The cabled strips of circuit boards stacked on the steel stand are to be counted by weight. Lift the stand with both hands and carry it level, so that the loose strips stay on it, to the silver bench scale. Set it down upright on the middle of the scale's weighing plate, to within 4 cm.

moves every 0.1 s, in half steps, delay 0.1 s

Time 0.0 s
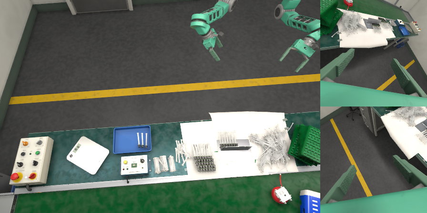C562 R585744469559578481472498404104e603718553 L683748444443559443419472552104e714750567

hold
B500496500
B500486498
B500472497
B500459495
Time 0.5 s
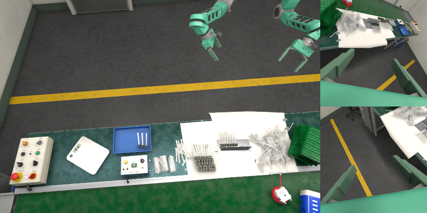C562 R580744469559578481471498404104e598718553 L678748444443559443420472552104e708750566

B500449494
B501443494
B501440494
B501442493
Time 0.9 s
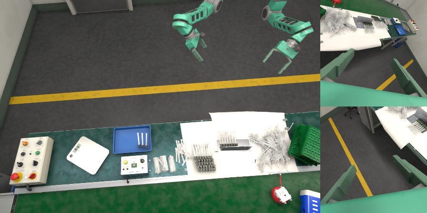C562 R553744468559578480470498405104e573718553 L650748442441559444421472554104e684750564

B500446494
B500453495
B500463496
B501475497
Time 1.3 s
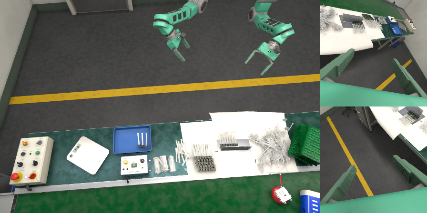C562 R532744469558578479468498405104e556718553 L629749441441559445421472555104e667750562

B500489499
hold
hold
hold
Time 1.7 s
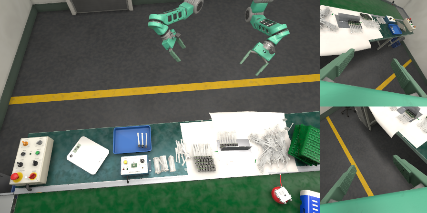C562 R528744469559578479468498405104e549718553 L625748441441559445421472555104e660750562

hold
hold
hold
R505498488498502499460 L499498492509492511460
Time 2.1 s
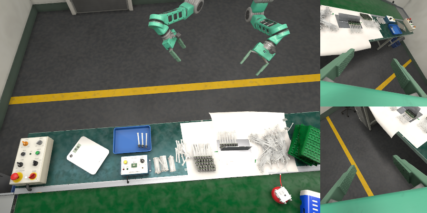C562 R528744469558578478468498405104e549718553 L625748440440559445422472555104e660750562

R509496476500502497460 L499496483517482520460
R510496472500502497460 L500496479520478522460
R509496474500504497500 L501496480523480522500
R511496475 L501496480523480522462
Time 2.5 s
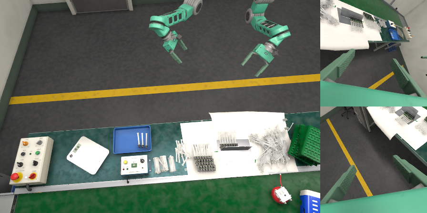C562 R529743464559577477466498406103e548719551 L624748437439558445421455540096e660750559

R512494473498504499462 L500494479520480522500
R510494472497504497500 L498496480520480522500
R509496474 L500494482520480522500
R511496475500502497500 L501494480522480524500
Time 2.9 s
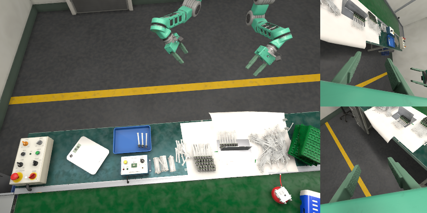C562 R532742458560576475464498407066e545722548 L624747432438556445427434517062e660751553

R511494475498504496500e490510487 L501494480523480522500
R509494474e490512487 L501494480523480522500
R509494474498504499500e492508488 L498494480520482522500
R509494474498504499500 L500494479520482522500
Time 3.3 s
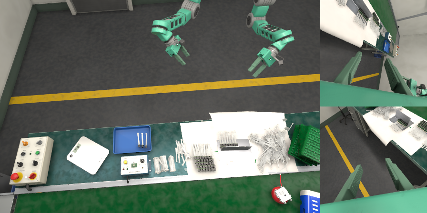C562 R534741452561574473461498408062e543724545 L624745427436554445439421494062e660751548

R511496475498502496500 L501494480523482522500
R512496473498502496500 L501494480523480522500
R509494474498504499500e495496491 L498492480522480521500
R511494475498504499500 L500494482523482522500
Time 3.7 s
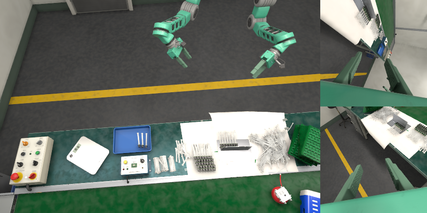C562 R536740447562573471460498408062e542724543 L625744424435553445453416475062e660751544

R511496475500504497500 L500492479522482524500
R509496474500504497500 L500494479522482524500
R509494474497504497500 L500492482523482522500
R511494475 L501494480523482522500
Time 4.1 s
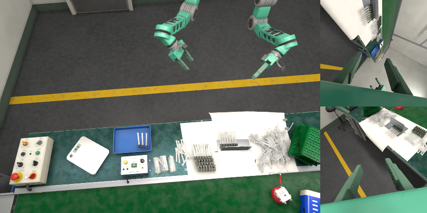C562 R539738441562572469457498410062e540724541 L624743419434551445473415454062e661749541

R511496475498502499500 L501492480523482522500
R510494472500504497500 L500494479523480522500
R510496472500504497500 L500492479523480522500
R511494475498504499500 L501494480522482524500
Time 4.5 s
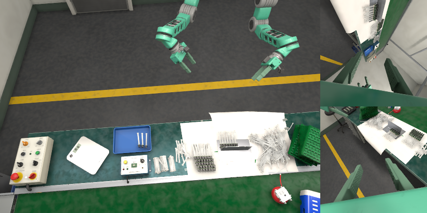C562 R541738435563570467455498411062e539724537 L624741414433549444498424436062e661749536

R511494475497504497500 L501492480522482524500
R511496475 L500492479523482522500
R509496474500502497500 L500492479523482522500
R510494472500504497500 L501492477523482522500
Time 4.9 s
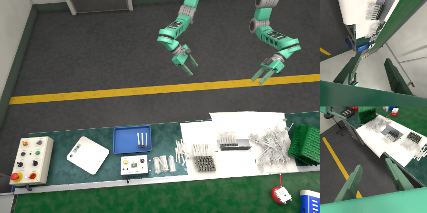C562 R543737430563569465453498412062e538725534 L624739410432547443518436426062e661748533

R511494475498504499500 L501492480523482522500
R511494475498504499500 L501492480523482522500
R509496474498504499500 L500494479522482524500
R510496472497504497500 L501492477522482524500
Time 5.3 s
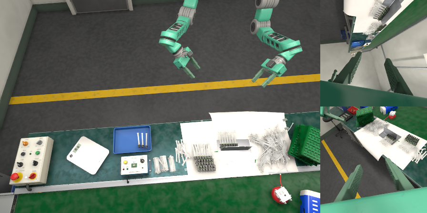C562 R546735424563568463451498413062e537724531 L625738405432545442538455420062e662747529

R511496475 L501494480523484522500
R511496475500502497500 L501494480523484522500
R510494472500504497500 L501492477523482522500
R509494474498504499500 L501492477523482522500
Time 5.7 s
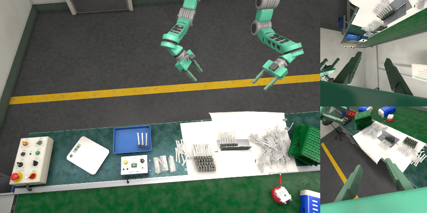C562 R548734417564566460448498414062e536724527 L625736400432544441557480420062e662746524

R511496475498504499500 L501494480523482522500
R511496475498504499500 L501492480522482524500
R511496475498504499500 L501492480522482524500
R512494473 L501494480523482522500
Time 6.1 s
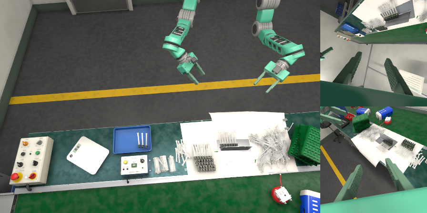C562 R550733412563565458446498416062e536724524 L625735396433542439568502426062e662745521

R509496476498502499500 L501494480522484521500
R506496484 L500496487513490513500
hold
hold
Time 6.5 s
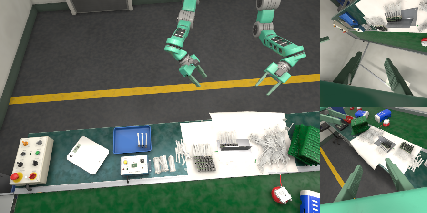C562 R552733408563565457445498416062e536723521 L625734393433542438573519434062e662744519

L500500500
L501498498502500501500
R503498490500502497500 L502496491511494509500
R510496479500504497500 L501494483520486520500
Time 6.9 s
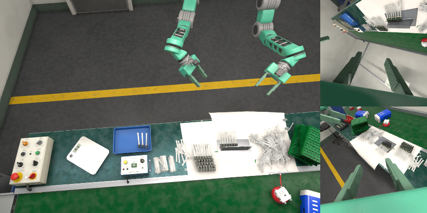C562 R552733407564564457445498417062e536723521 L625733392433542438574524437062e662744518

R512494473498504499500 L501492477522482524500
R512492473498504499500 L502492478523482522500
R511496475 L501494480525482523500
R509496474498504499500 L502492478522482524500
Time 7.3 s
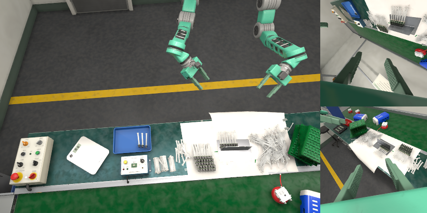C562 R555731402563563455443499418062e536722517 L626732387434541437575547453062e662742514

R512496473 L502492478522482524500
R511494475498504499500 L503494481523484522500
R511492475497504497500e500504482 L502494478525484523500
R511496475 L502492478522482524500
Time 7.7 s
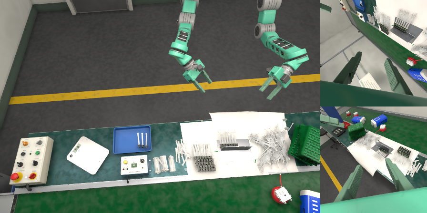C562 R557730396563562452440498420062e536722514 L626730383435541436569567473062e662741511

R512496473498504499500 L504494480522482524500
R512492473498504499500 L503492481522482524500
R511496475500504497500 L504494480523482522500
R511496475500504497500 L503494481523484522500
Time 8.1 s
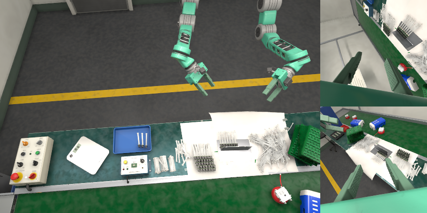C562 R560729391562561451439498421062e536722511 L627729379437540434560580492062e662740508

R511494475498504499500 L503494481523482525500
R511494475497504497500 L504492480522482524500
R511496475 L504494480523484522500
R511494475498504499500 L504494480523484522500
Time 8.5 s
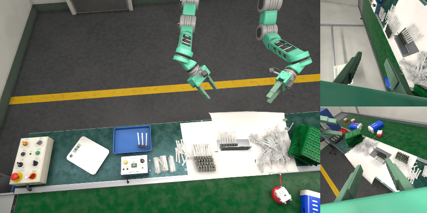C562 R562728385562559448436499423062e537720506 L628728374438541433541589517062e662737504

R512492473498504499500 L504494480522482524500
R512496476498504499500 L503494481522482524500
R511496475498504499500 L503494481522482524500
R512494473498504499500 L503492481522482524500
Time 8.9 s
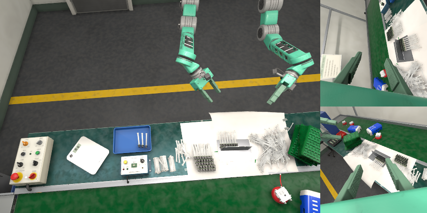C562 R565727380561558446434499425062e537719504 L628726370440542432524591534062e662735501

R512492473498504499500 L503496481523482522500
R512496476500504497500 L503494481523482522500
R511494475498504496500 L503494481522482524500
R511494475498504499500 L504496483522482524500
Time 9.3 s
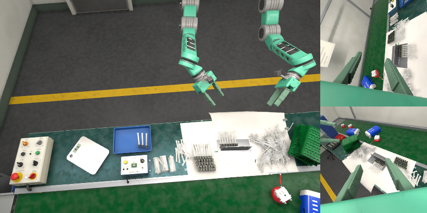C562 R568726373561556443432500427062e538717499 L629725365442543431499584554062e662732497

R511496475498504499500 L503494484522482524500
R512494473497504497500 L501494483522482524500
R511496475498504499500 L501496483522482524500
R512496476498504499500 L503494481522482524500
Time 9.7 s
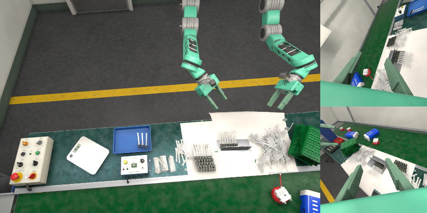C562 R570725368559555441430499429062e539715496 L629724361443544431476572565062e662729494

R513494475498504499500 L504494483522482524500
R511494475498506499500 L503496484522482524500
R511494475498506499500 L501496483522482524500
R511496475498504499500 L500496484522482524500
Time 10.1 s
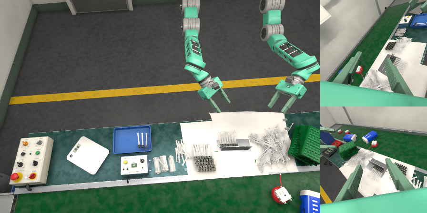C562 R573724362558554438427500431062e540713493 L630723358445546430455554571062e662726491

R512494473498504499500 L502494486522482524500
R513494475500504497500 L502494486522482524500
R512494476500504497500 L503496484522482521500
R509494476498504499500 L503494484520480522500
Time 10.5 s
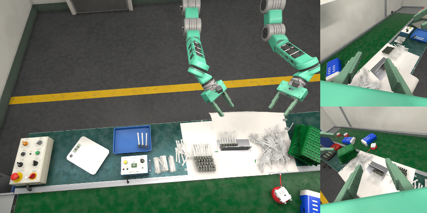C562 R575723357557553437426500433062e541711490 L630722355446547431439535571062e662724488

R511492475496504499500 L502494486522480524500
R513494475497506497500 L500494487522482524500
R513494475 L502494486520482522500
R511494478498504499500 L502496488519482521500
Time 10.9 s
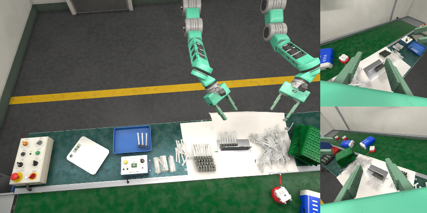C562 R578721351556551434423500436062e543708485 L631721351447549431424508564062e662719485

R506496487 L501496493513488513500
hold
hold
hold
